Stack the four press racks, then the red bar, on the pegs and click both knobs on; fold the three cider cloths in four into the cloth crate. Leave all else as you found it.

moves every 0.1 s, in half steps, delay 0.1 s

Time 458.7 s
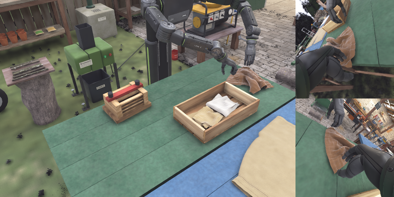C537 R614700565502600500599498511035t512516604i518563605m503563605r489564602l477565592e521633572 L657709609500600500533500595047t512490604i518431605m503430605r489430602l476428592e659634697

R474498467 L474498465 B494516501
R473498469 L473498469 B494515500
R471498469 L472498467e492500462 B495515500
R472498467 L474498467e492498462 B495515500
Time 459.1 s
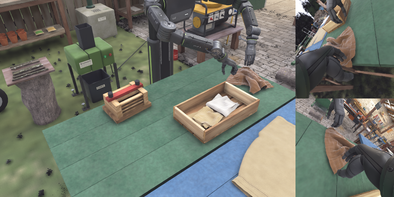C537 R614700565502600500599498511035t512516604i518563605m503563605r489564602l477565592e522634578 L657709609500600500532500595047t512490604i518431605m503430605r489430602l476428592e662634698

R475498469 L476498467e492498462 B495515500
R475500471 L477498469 B495515500
R477498473 L477496471 B495514500
R477498473 L475498473500502500500 B495513500
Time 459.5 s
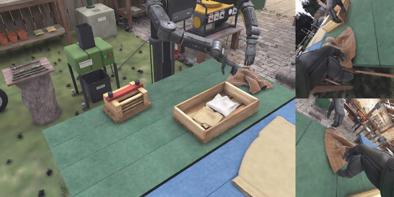C537 R614700565502600500599498511035t512516604i518563605m503563605r489564602l477565592e523635583 L657709609500600500532500595047t512490604i518431605m503430605r489430602l476428592e664633698

R477498473 L475498473 B496513501
R477498473 L477498473 B496513501
R481498475 L481500475 B496512500
R481498477 L481500477 B496511500
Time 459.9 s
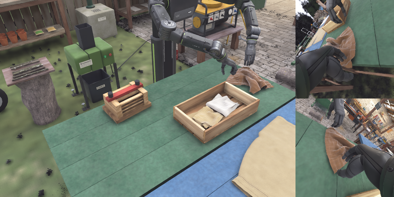C537 R614700565502600500599498511035t512516604i518563605m503563605r489564602l477565592e524636587 L657709609500600501533499594047t512490604i518431605m503430605r489430602l476428592e666634698

R481498479e500500500 L481498479 B497510500
R481498481e500498500 L481496479 B497510500
R483500481 L483498481 B497510500
R485498483 L485498483 B497509500
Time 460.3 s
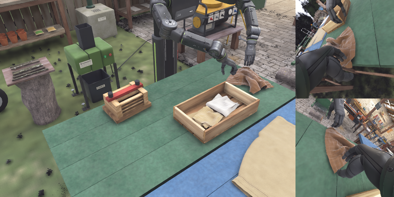C537 R614700565502600500599498512035t512516604i518563605m503563605r489564602l477565592e526635591 L657709609500600501533499594047t512490604i518431605m503430605r489430602l476428592e667634698

R487498485 L487498485 B497508500
R487498485 L487498485 B497507500
R487500487 L487498487 B498506500
R488498489 L490498490 B498505500
